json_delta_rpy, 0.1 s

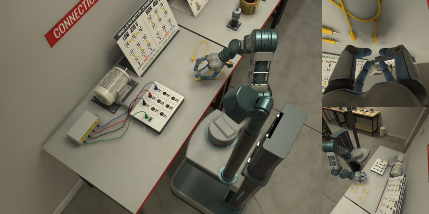R 333 -259 76, 51 43 -74, -5 88 47, 36, tips 0 -27 158, 27 0 157, 0 28 158, -28 0 158. Base. Camera -76 613 1539, 29 -36 -89, -83 -55 -5

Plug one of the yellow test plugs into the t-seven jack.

{"arm": {"position": {"x": 0.7, "y": -0.9, "z": -12.1}, "rotation": {"roll": 0.0, "pitch": 0.0, "yaw": -1.5}}}
